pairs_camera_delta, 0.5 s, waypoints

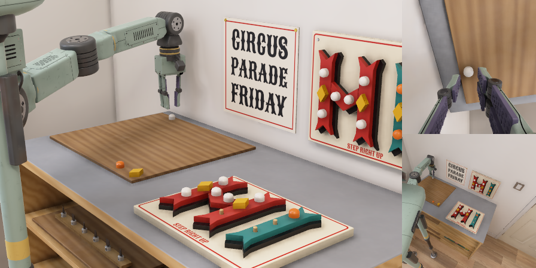R -94 -103 1973, 1 95 30, -88 15 -44, 29. Base. Camera 556, -1 -95 -30

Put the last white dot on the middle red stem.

position x=+3 y=+36 z=+10 grip=+3 | base forward=+0 left=+0 turn_left=+0.0
